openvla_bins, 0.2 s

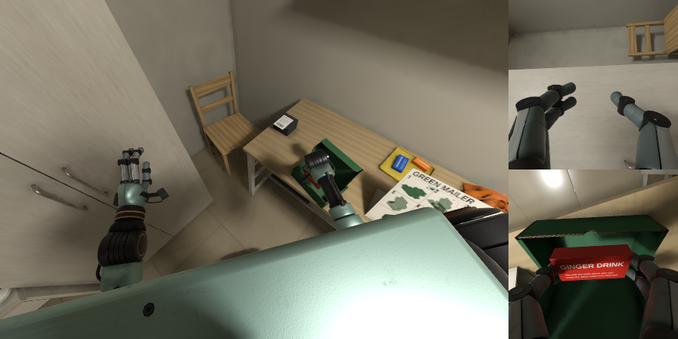R 300 41 842, 31 31 90, -56 -70 44, 95, tips 0 -58 145, 12 54 146, -12 54 147. L -327 -28 495, -17 -86 49, -11 51 86, 50, tips 0 34 146, 12 -33 146, -12 -33 146. Base. Camera 858, 0 -53 -85

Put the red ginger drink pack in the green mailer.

146 121 141 128 128 128 162 128 128 128 128 128 128 128 128 128 128 128 128 128 128 128 102 128 128 128 128 128 128 128 128 128 128 128 128
